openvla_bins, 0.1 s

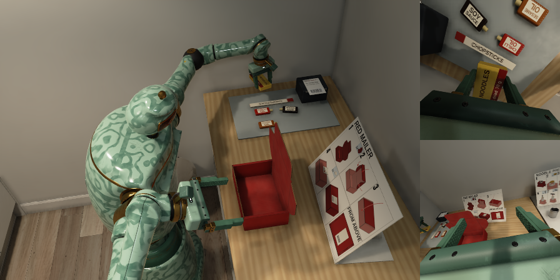R 49 149 945, 94 -4 35, 27 73 -63, 110. L 247 -264 1788, 17 68 72, -91 38 -14, 58. Base. Camera 1225, -8 -70 -71

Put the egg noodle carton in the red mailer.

128 128 128 128 128 128 255 128 128 128 128 128 128 116 127 125 134
